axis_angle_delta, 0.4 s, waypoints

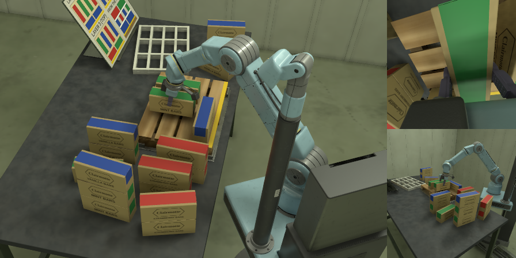R 560 299 863, 8 14 -99, 86 -50 0, 57. Base. Camera -735 663 2072, 66 -24 -71, -31 -95 3

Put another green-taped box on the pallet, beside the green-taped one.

position: -0.1 -0.3 -0.3; rotation: -0.41 -0.90 -0.11 0.2; gripper: 4.8
base: 0.0 0.0 0.0
